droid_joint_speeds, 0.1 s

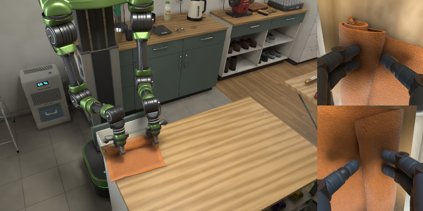R joints -17 6 105 -8 -85 -164, 491 -101 841, -23 0 -97, -97 0 23, 32, tips 0 -25 146, 12 24 146, -12 24 146. L joints -18 8 102 -8 -84 -163, 502 87 842, -23 0 -97, 97 -1 -23, 31, tips 0 25 146, 12 -24 147, -12 -23 147. Torso joints 617. Base. Camera 1425 -376 1901, -69 37 -62, 46 89 2

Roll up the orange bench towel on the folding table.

[-0.12, -0.34, 0.34, -0.26, 0.56, 0.15, 0.77, 0.000, -0.027, 0.010, 0.000, 0.040, 0.000, 0.000, 0.040, 0.000, -0.12, -0.33, 0.35, -0.27, 0.53, 0.16, 0.77, 0.000, -0.011, 0.000, 0.000, 0.000, 0.000, 0.000, 0.000, 0.000, 0.000, 0.000, 0.000, 0.00]
